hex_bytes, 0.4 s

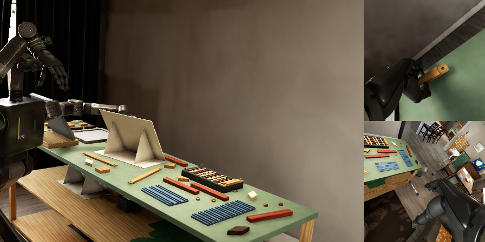R -495 209 1629, 0 100 0, 95 0 -32, 96, tips 15 -12 123, 21 106 124, 4 106 125, -13 107 122, -28 104 102. L -255 672 2690, 0 100 0, -75 0 -66, 10, tips 18 -29 107, 18 -63 108, 6 -45 62, -10 -43 56, -22 -42 50. Base. Camera 1572, 1 19 98, 100 -7 0

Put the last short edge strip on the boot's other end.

80080080080080080000080080080080080080080080080080080080080080080084A83C53B77E74BA41FFF800800800800800800800800800800800800800800800800800800
